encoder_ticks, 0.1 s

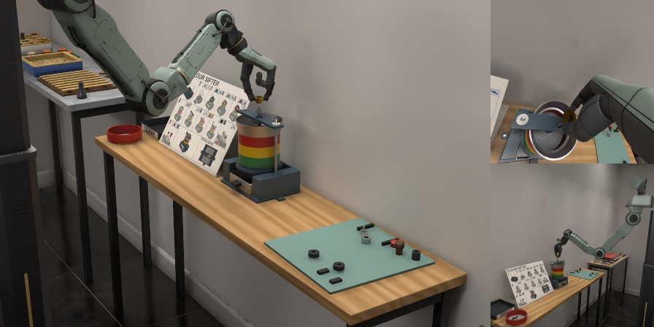R joints -19 33 91 -24 -94 35, 727 150 305, 0 0 -100, 91 -41 0, 14, tips 20 33 148, 20 78 150, 9 54 76, -14 51 68. Torso joints 766. Base. Camera -581 -1855 966, 50 79 -35, 85 -53 0
1832,2420,3080,1773,975,2443,14,20,33,148,20,78,150,9,54,76,-14,51,68,766,0,0,2048

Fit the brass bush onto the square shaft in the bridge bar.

1832,2415,3080,1774,983,2446,0,20,44,146,22,66,147,9,54,76,-14,51,67,766,0,0,2048
